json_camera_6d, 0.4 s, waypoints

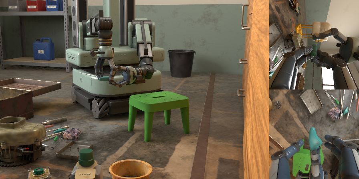R -133 -58 1537, 0 98 21, -68 -15 72, 57, tips 0 -38 146, 12 36 147, -12 36 147. L -109 -55 1560, -72 15 -68, 0 -98 -21, 5, tips 0 12 144, 12 -11 146, -12 -8 146. Camera 585, 0 -98 -21
{"right": {"position": [-0.133, -0.058, 1.537], "rotation": [-0.734, 0.146, -0.663, -0.679, -0.154, 0.718], "gripper": 0.057, "thumb": [0.000, -0.038, 0.146], "index": [0.012, 0.036, 0.147], "middle": [-0.012, 0.036, 0.147]}, "left": {"position": [-0.109, -0.055, 1.560], "rotation": [0.691, 0.151, -0.707, -0.003, -0.977, -0.211], "gripper": 0.005, "thumb": [0.000, 0.012, 0.144], "index": [0.012, -0.011, 0.146], "middle": [-0.012, -0.008, 0.146]}}

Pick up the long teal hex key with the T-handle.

{"right": {"position": [-0.166, -0.093, 1.505], "rotation": [-0.734, 0.146, -0.663, -0.679, -0.153, 0.718], "gripper": 0.126, "thumb": [0.000, -0.074, 0.146], "index": [0.012, 0.071, 0.147], "middle": [-0.012, 0.071, 0.147]}, "left": {"position": [-0.103, -0.057, 1.565], "rotation": [0.691, 0.151, -0.707, -0.002, -0.977, -0.211], "gripper": 0.000, "thumb": [0.000, -0.005, 0.136], "index": [0.012, 0.005, 0.138], "middle": [-0.012, 0.006, 0.138]}}
